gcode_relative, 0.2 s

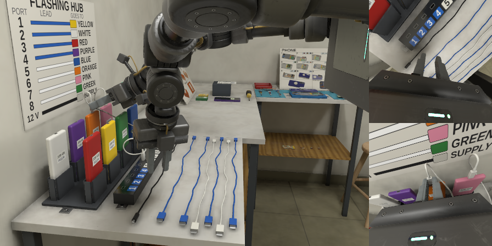R 777 -110 184, 90 -4 -43, -5 -100 0, 11. L 557 94 92, 14 -28 -95, -88 -47 0, 25. Base. Camera 416 777 394, 11 -95 -28, -99 -11 0

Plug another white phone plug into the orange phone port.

T1 G91 G1 X-0.1 Y-0.3 Z-7.0 A0.0 B0.0 C0.0 S0.3
